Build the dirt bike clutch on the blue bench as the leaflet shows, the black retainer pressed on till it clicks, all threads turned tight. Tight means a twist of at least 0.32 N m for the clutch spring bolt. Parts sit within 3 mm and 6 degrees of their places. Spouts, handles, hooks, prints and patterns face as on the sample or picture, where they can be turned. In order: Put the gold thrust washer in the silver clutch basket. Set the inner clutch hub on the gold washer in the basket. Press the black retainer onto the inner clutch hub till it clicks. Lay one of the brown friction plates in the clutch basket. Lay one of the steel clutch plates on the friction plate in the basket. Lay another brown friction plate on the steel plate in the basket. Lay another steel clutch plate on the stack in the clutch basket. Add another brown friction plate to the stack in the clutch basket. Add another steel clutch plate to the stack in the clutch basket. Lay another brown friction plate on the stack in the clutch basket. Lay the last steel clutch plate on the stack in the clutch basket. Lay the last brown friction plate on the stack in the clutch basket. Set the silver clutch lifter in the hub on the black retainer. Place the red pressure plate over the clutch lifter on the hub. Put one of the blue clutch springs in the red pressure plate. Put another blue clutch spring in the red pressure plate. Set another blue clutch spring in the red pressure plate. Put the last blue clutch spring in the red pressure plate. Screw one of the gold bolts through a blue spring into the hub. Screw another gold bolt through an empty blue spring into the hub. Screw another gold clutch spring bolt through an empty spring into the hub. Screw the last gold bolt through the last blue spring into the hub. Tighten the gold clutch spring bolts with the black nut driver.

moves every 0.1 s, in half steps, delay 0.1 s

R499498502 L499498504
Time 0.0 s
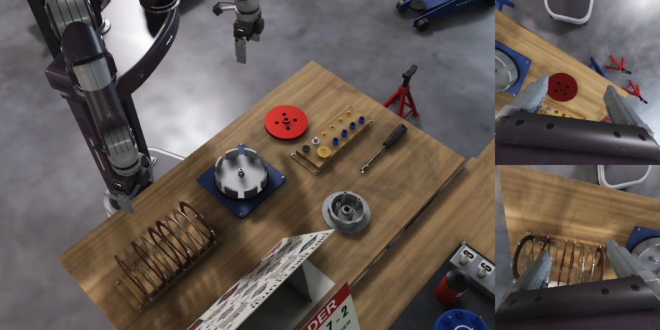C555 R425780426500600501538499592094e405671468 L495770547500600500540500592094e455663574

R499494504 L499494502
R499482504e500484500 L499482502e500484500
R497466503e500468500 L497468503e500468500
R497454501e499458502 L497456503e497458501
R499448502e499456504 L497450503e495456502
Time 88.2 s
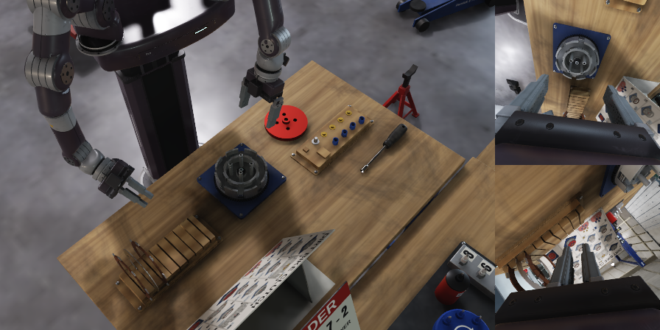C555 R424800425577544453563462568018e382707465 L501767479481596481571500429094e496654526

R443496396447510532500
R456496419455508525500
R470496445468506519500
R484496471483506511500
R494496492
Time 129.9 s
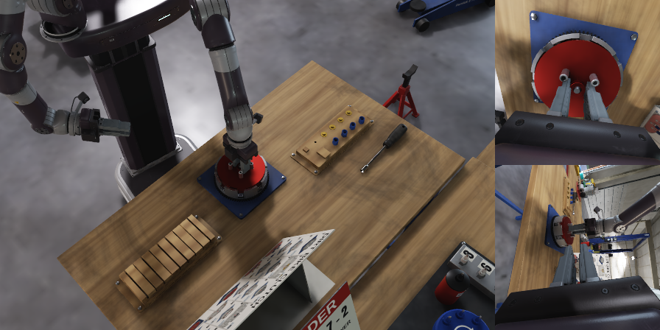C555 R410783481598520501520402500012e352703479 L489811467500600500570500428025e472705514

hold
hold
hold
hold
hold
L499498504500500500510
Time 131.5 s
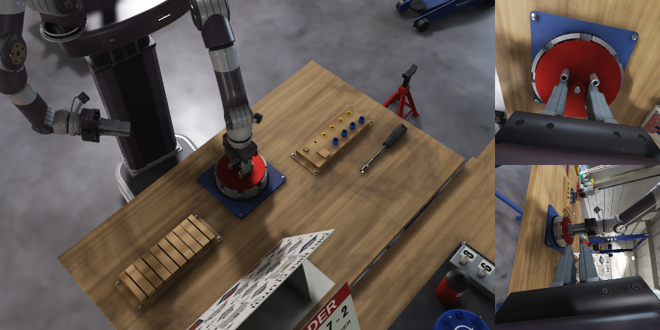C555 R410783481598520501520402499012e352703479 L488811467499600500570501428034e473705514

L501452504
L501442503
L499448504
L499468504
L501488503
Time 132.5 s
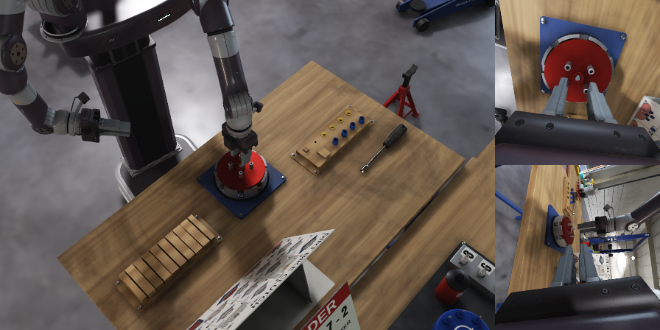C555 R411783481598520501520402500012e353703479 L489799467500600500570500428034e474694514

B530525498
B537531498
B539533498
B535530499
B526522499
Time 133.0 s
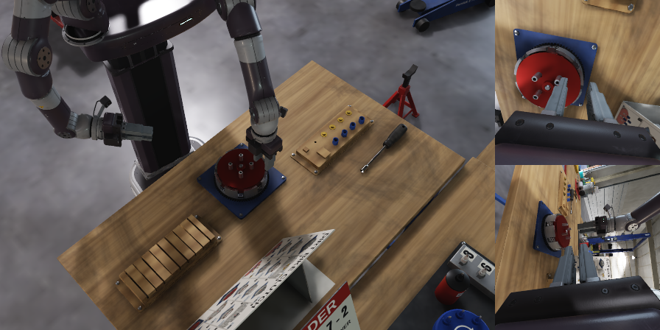C555 R436784474598521500521402499012e376703473 L514800459499600500569501428034e496694508

B513511499
hold
hold
hold
hold
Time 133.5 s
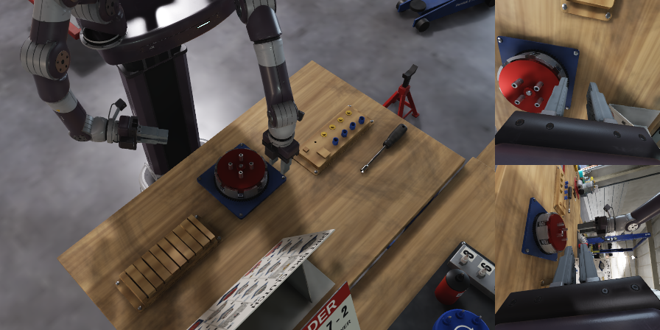C555 R437783474598520500520402500012e379703472 L515799459500600500569500428034e500694507

hold
hold
hold
hold
hold
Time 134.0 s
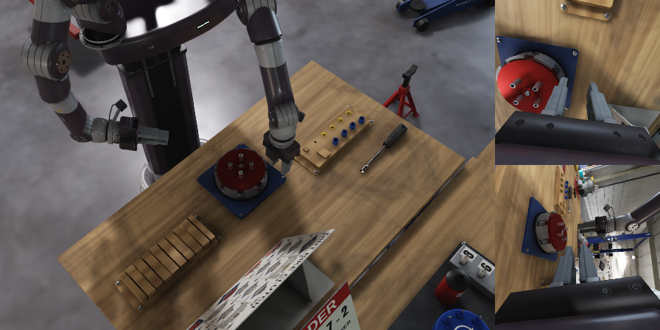C555 R438783473598521500521402499012e379703472 L516800459499600500569501428034e500694507

L516504516
L538512530
L563518549
L581524566500498500503
L588526575
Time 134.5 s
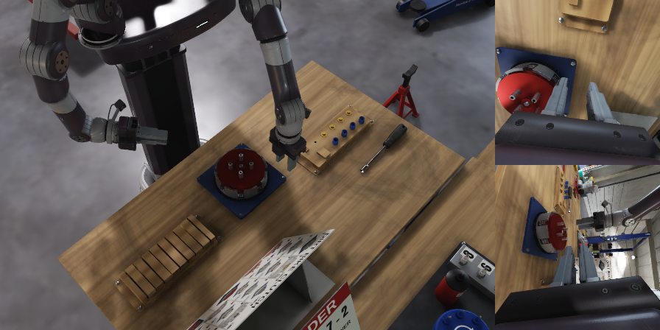C555 R438783473598521500521402499012e379703472 L526803466499600500569501428034e509694511

L588526577
L590528577
L590528575
L589528573499498497500
L584526569501498498503
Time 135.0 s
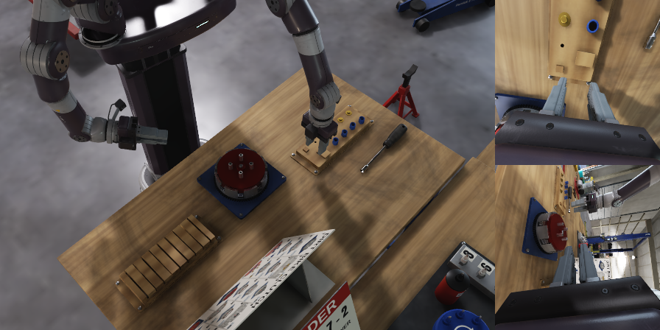C555 R438783473598520500520402499012e379703472 L550811487499600500570501428037e525699522

L567520557
L548514540
L523506520
L506500508
hold
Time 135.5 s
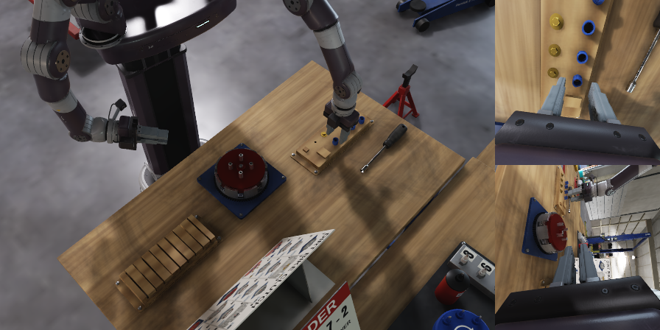C555 R438783473598521500521402499012e379703472 L563815498499600500570500429040e531703528

hold
hold
hold
L500508500498500499492
L498518499
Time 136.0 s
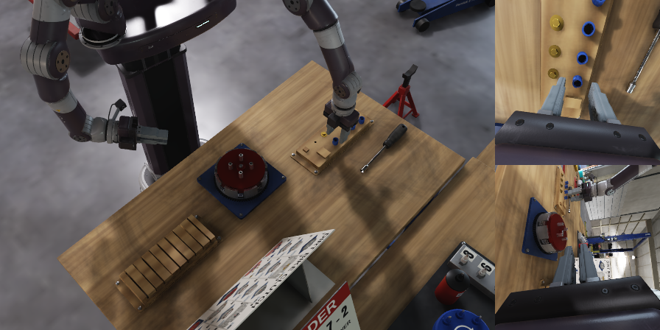C555 R438783473598521500521402499012e379703472 L563816497500600500570500429033e531704527

L497522501
L499518502500500500494
L499512502
L499506502500500500474
hold
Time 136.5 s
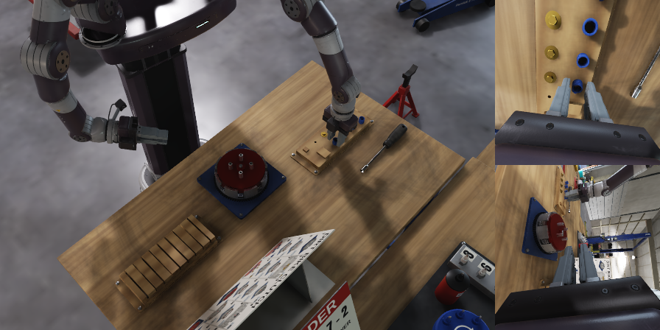C555 R438783473598521500521402499012e379703472 L563820497500600500570500429018e531708527

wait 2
L499498502
L499486502
L496470501
L479458495
L454454486
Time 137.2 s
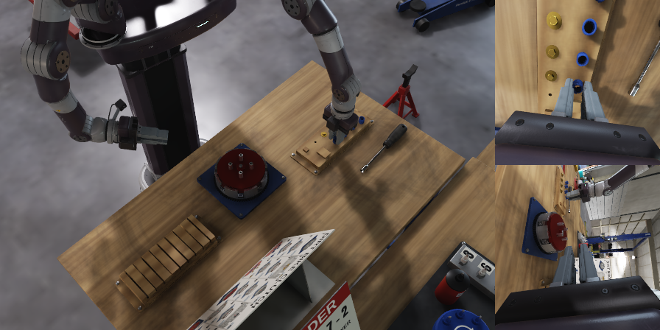C555 R438783473598521500521402499012e379703472 L561815497500600500570500429018e530703527

L426458477
L403466469
L393470465
L392470465
L392472463
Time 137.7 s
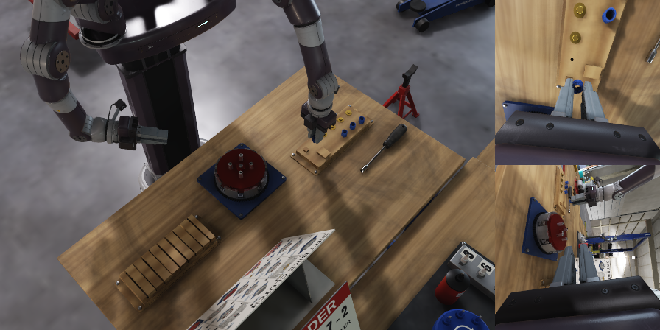C555 R438783473598520500520402499012e379703472 L540806489501600500570499429018e516689519

L392476465
L392480465
L390484464
L392486463
L392486463
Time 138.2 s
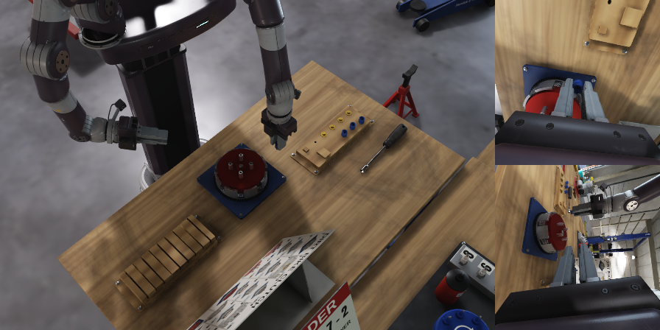C555 R438783473598520500520402499012e379703472 L510801478501600500570500429018e497683511

L390484462
L394488464
L410502471
L431516478
L464514488
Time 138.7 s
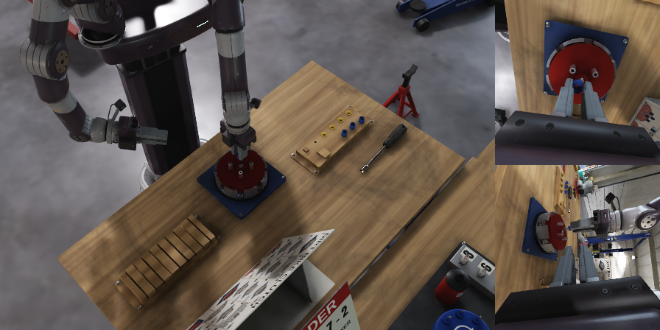C555 R438783473598520500520402499012e379703472 L484800468500600500570500429018e480685507

L488506498498500499500
L499500502
hold
hold
hold
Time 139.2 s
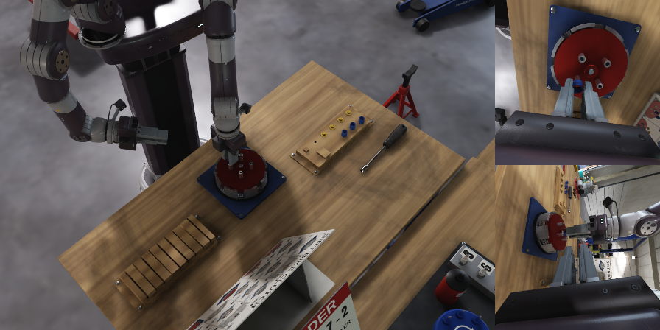C555 R438783473598520500520402499012e379703472 L481801467500600500570499429018e479686506

hold
L502498501
hold
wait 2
L499498504
L497498503
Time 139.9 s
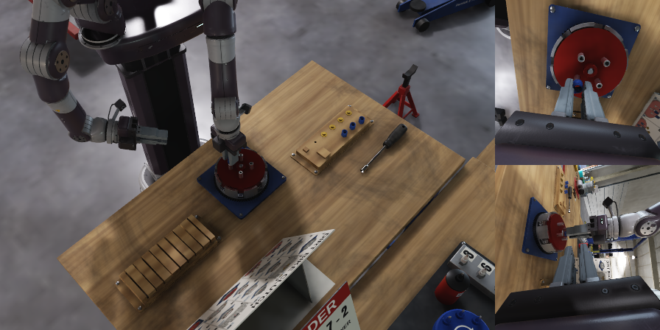C555 R438783473598520500520402499012e379703472 L481801467500600500570499429018e479686506

L497502501
L499506502
L501506503
hold
L501500503
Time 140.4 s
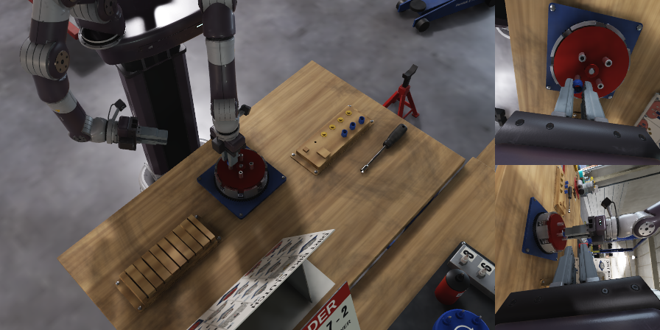C555 R438783473598521500521402499012e379703472 L481803467500600500570500429018e479687506

L501500504
hold
L499500502
hold
hold
L501502503
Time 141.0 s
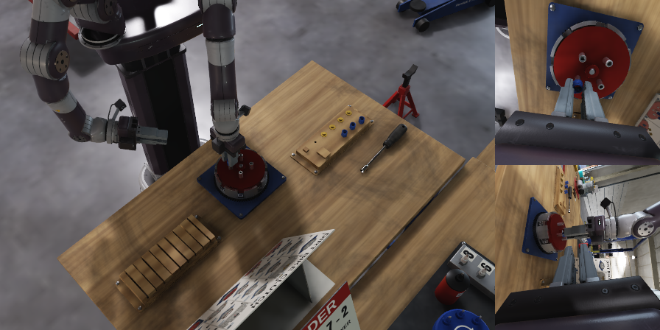C555 R438783473598520500520402499012e379703472 L480803467500600500570500429018e479688506

L501506503
L501508503
L501508503
L501510504
L501510504
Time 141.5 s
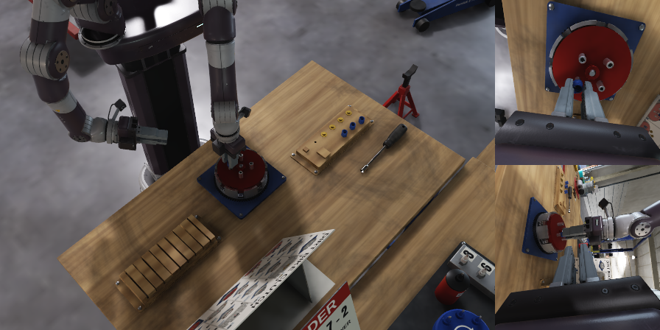C555 R438783473598520500520402499012e379703472 L481805467500600500570499429018e479690505

L499510502
L499510502
L501510503
L501508503
L501504503
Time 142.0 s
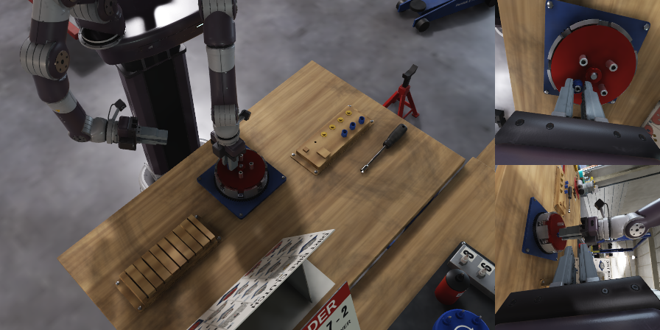C555 R438783473598520500520402499012e379703472 L481808467500600500570500429018e479692505

L501498503
hold
hold
hold
hold
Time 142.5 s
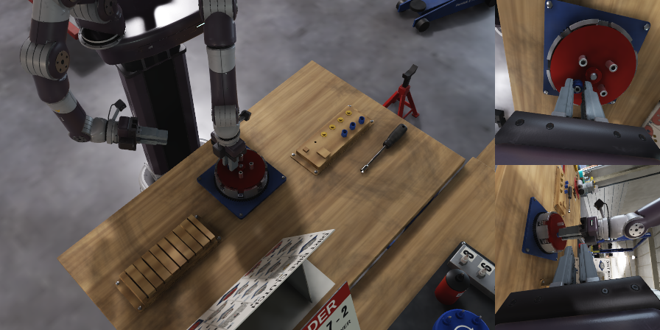C555 R438783473598520500520402499012e379703472 L481808467500600500570499429018e479692505

hold
L501498503500500500510
hold
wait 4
L499484504
L502472505
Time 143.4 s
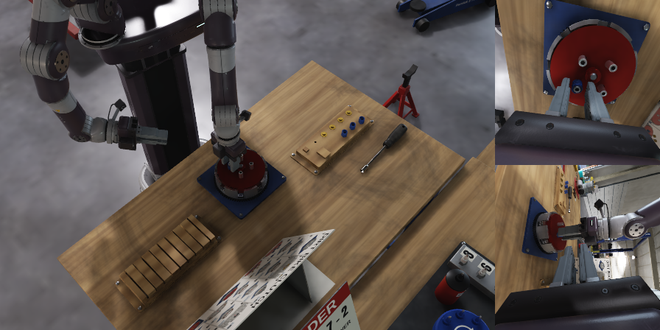C555 R438783473598520500520402499012e379703472 L481808467500600500570500429028e479691505

L521468512
L545474522500500500503
L572486531
L593500538
L601506543
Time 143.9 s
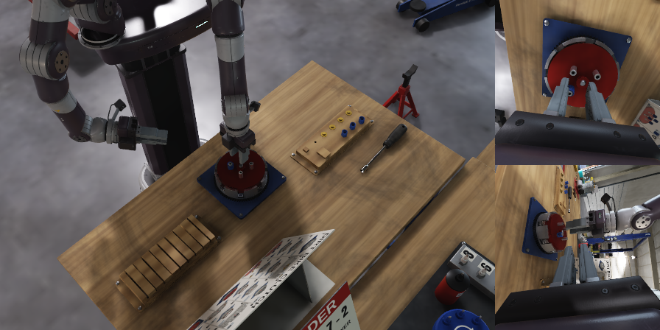C555 R438783473598520500520402499012e379703472 L492802472500600500570499429031e489685508

L601506543500500500500
L601504545
L601504545500498500504
L601508545
L603512544501500498505
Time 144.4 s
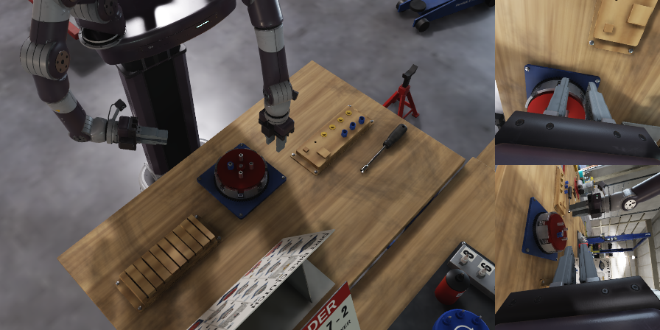C555 R438783473598520500520402499012e379703472 L520804483499600499571500429035e508686515

L605514545
L601516543
L602520541
L600522543500500500503
L601524543
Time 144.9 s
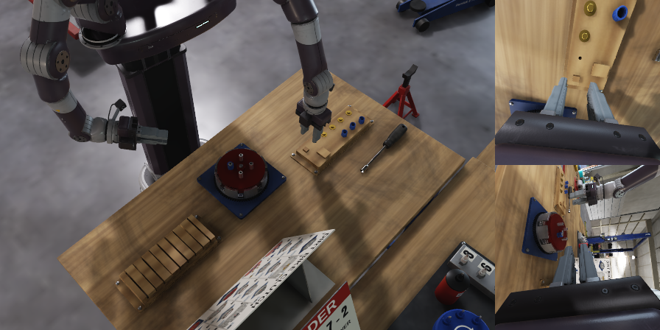C555 R438783473598521500521402499012e379703472 L547809495499600500571500429039e525693525

L600524543501500498500
L591522538
L577516533
L546508520
L514502507
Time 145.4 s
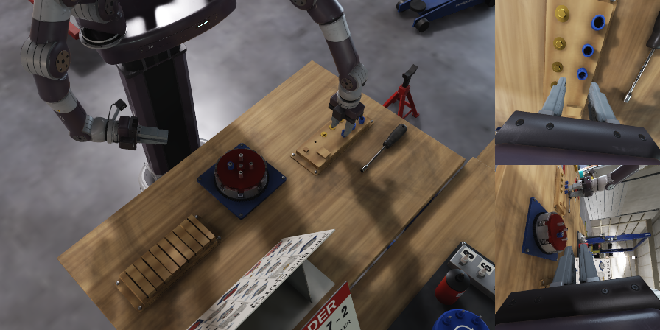C555 R438783473598521500521402499012e379703472 L571815505499600500571501429039e536704533

hold
hold
hold
hold
L500498500
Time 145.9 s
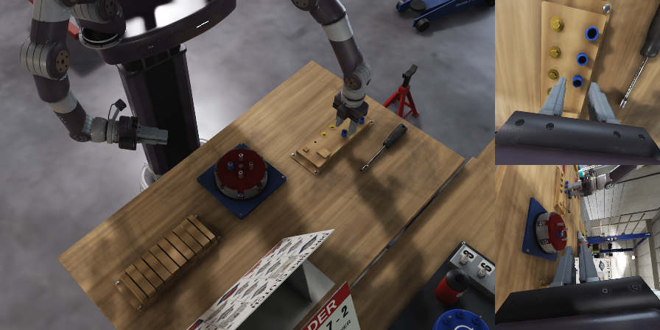C555 R438783473598521500521402499012e379703472 L571815505500600500571500429039e536704533

L498498499
hold
hold
hold
L499508502500500500493
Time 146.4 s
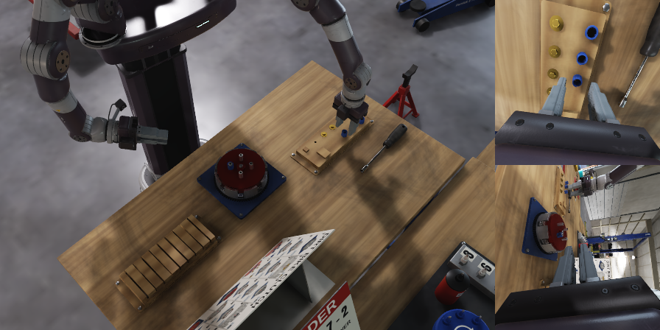C555 R438783473598521500521402499012e379703472 L571815505500600500571500429039e536704533

L499518502
L499522502
L499520502500500500494
L499514504
L499506502498500499474
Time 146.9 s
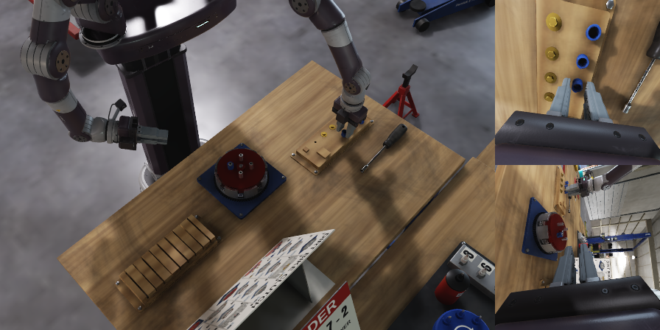C555 R438783473598521500521402499012e379703472 L571820505499600500571501429026e536709533

hold
L497500501500500500500
hold
L499498502
L499486502
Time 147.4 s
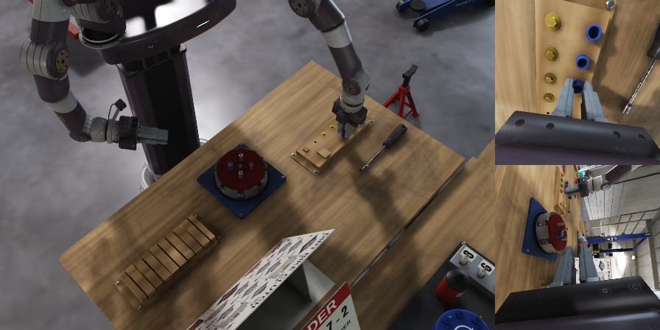C555 R438783473598521500521402499012e379703472 L571820505500600500571500429018e536709533

L496472501
L476458490
L449456476
L421462460
L400472447
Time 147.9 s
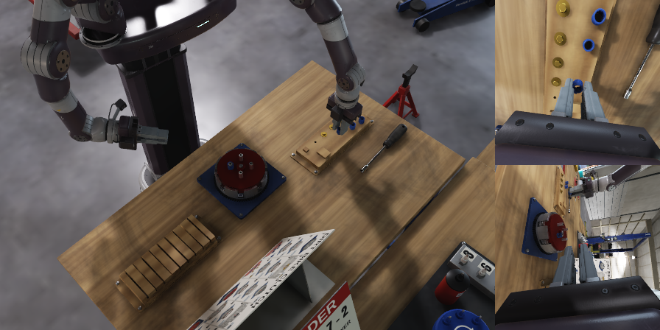C555 R438783474598521500521402499012e379703472 L561811500500600500571500429018e531698528

L393478442
L390478443
L390478445
L390478443
L390478443
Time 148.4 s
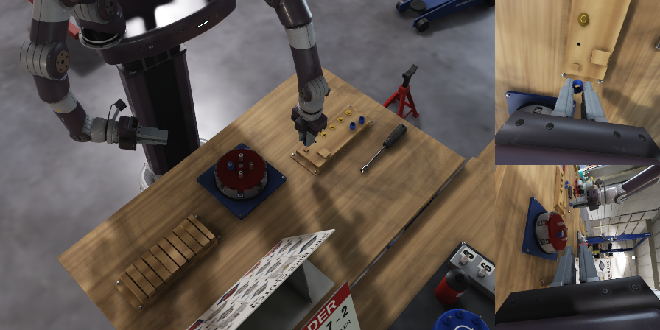C555 R438783473598521500521402499012e379703472 L532805483500600500571500429018e513689516

L390478443
L390478443
L390478443500500500500
L390478443
L395482443
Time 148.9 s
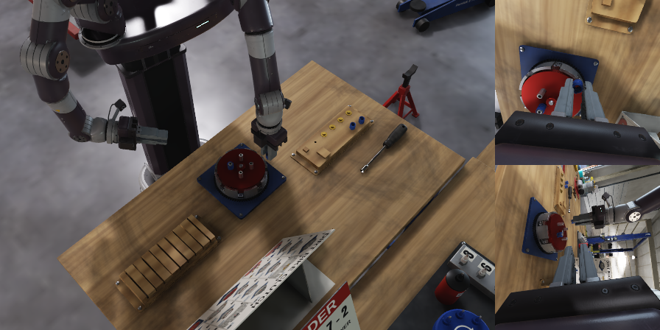C555 R438783473598521500521402499012e379703472 L503800467501600500571500429018e493686508

L411498452
L430514463
L462514481
L487504494
hold
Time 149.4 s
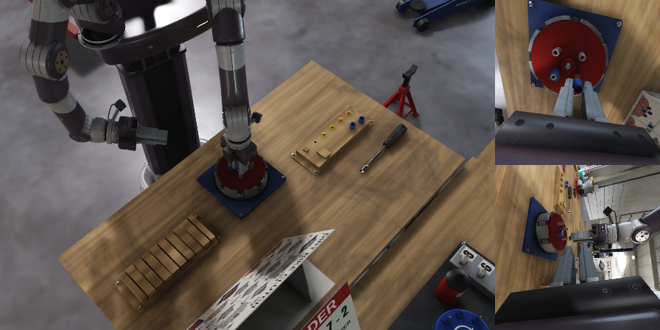C555 R438783473598521500521402499012e379703472 L488801459500600500571500429018e483691504

hold
hold
hold
L501498504
L502498505
hold
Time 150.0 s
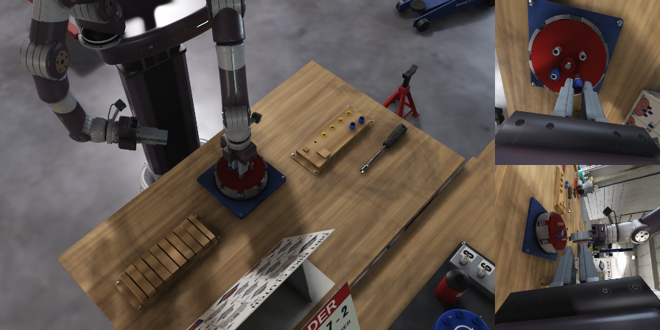C555 R438783473598520500520402499012e379703472 L488801459500600500571500429018e484691504

hold
hold
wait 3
L499502502
L499506502
L501506503
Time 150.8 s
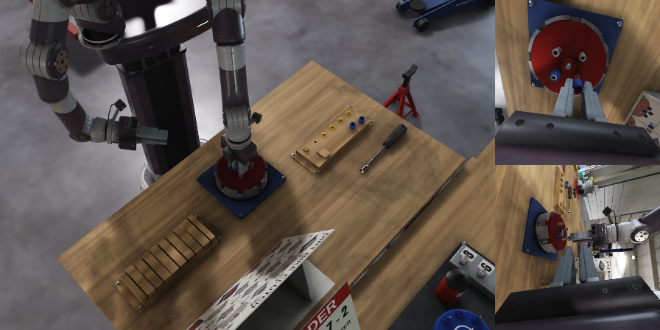C555 R438783473598520500520402499012e379703472 L488802459500600500571500429018e483692504

hold
hold
L501500504
L499500504
L499500502
hold
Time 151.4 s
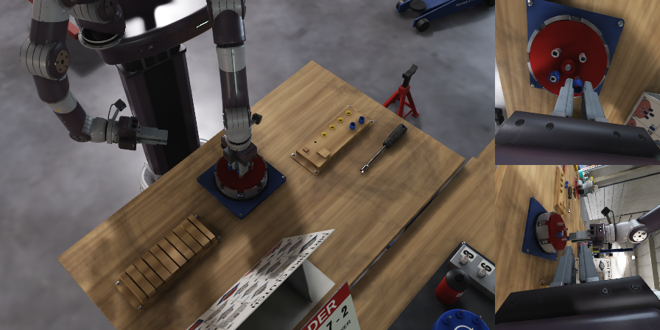C555 R438783473598520500520402499012e379703472 L488803459500600500571500429018e483692504

L501500503
L501504503
L501508503
L501510503
L501510503
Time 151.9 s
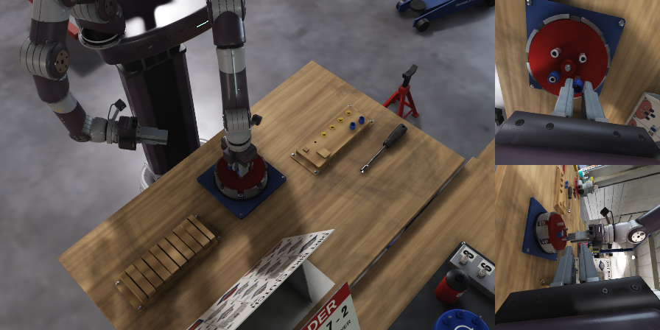C555 R438783473598521500520402499012e379703472 L488804459500600500571500429018e484694504

L501510504
L499510504
L499508502
L501508503
L501510503
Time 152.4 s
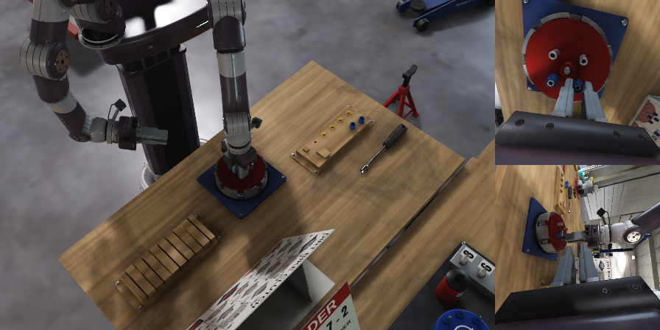C555 R438783473598520500520402499012e379703472 L488807459500600500571500429018e484697503

L501508503
L501498503
hold
hold
hold
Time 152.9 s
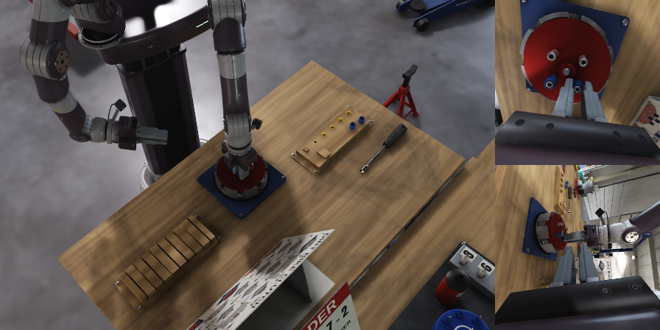C555 R438783473598520500520402499012e379703472 L488808459500600500571500429018e484697503

hold
hold
L499498504500500500510
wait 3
L501498503
hold
hold
L501484503
